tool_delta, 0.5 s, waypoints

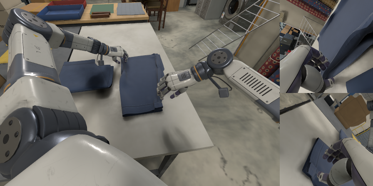R 116 412 344, -24 96 15, -96 -21 -18, 32, tips 15 23 124, 21 70 126, 4 71 125, -12 71 122, -28 73 109. L -120 498 720, 14 90 41, -96 23 -18, 26, tips 15 -26 124, 21 -68 125, 4 -68 125, -13 -68 121, -28 -70 109. Base. Head 41 49. Camera 519, 0 75 66, 100 0 0

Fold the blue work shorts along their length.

R500500500500500500501t500500500i500500500m500501500r500500500l500500500 L495525491476501509501t500500500m500500500r500500501l500500500 B500500500
